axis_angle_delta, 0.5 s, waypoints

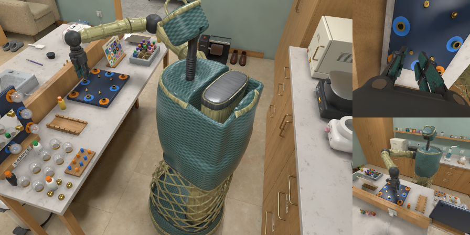R 752 120 143, 1 0 -100, -93 -38 -1, 30. Base. Camera -458 755 1015, 43 -57 -70, -78 -63 2

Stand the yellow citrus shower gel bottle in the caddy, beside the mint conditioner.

position: -1.3 18.9 -1.5; rotation: 0.74 0.67 -0.05 0.7
